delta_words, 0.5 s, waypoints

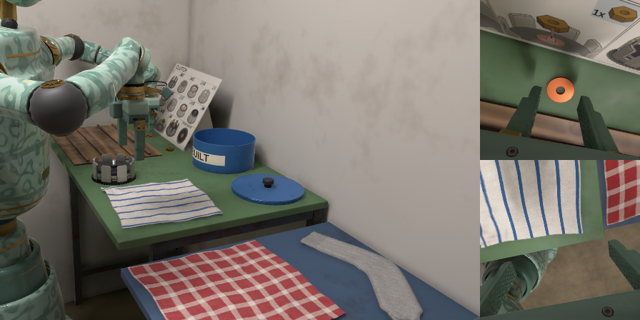R -235 350 1073, 0 100 0, 52 0 -86, 110. L -328 498 1809, 0 100 0, 55 0 -84, 44. Base. Camera 537, 2 32 95, 100 -7 0

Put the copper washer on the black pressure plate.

R right 0 L down 27 near 1 B500500500
